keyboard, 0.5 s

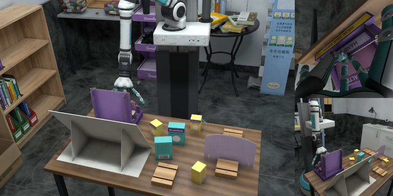R -203 966 1451, -13 88 -46, -32 -48 -82, 8, tips 0 2 142, 110 -36 130, 7 15 152, -7 15 151, -112 -36 129. Base. Camera 1035, -3 54 84, 100 6 0

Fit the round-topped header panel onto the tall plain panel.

> z24 thumb 0 -15 9 middle 10 14 3 ring -10 14 3
